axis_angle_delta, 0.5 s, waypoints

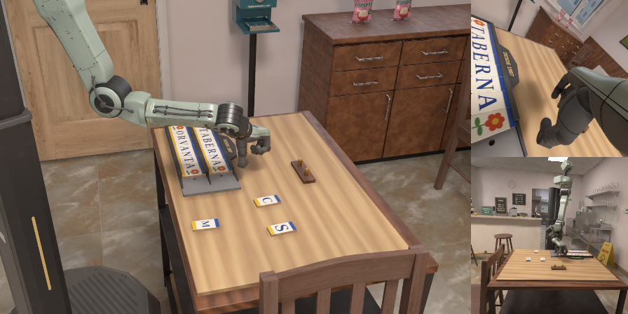R 515 -337 65, 12 0 -99, 96 26 11, 31, tips 21 22 131, 21 91 132, 8 52 89, -13 48 80. Base. Camera -478 -1356 944, 57 63 -52, 75 -67 1

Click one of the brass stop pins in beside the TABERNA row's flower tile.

position: 10.6 -6.7 0.1; rotation: 0.04 0.06 -1.00 32.9; thumb: 0.0 0.0 -0.1; index: 0.0 0.0 0.1; middle: 0.0 0.0 0.0; ring: 0.0 0.0 0.0
base: 0.0 0.0 0.0
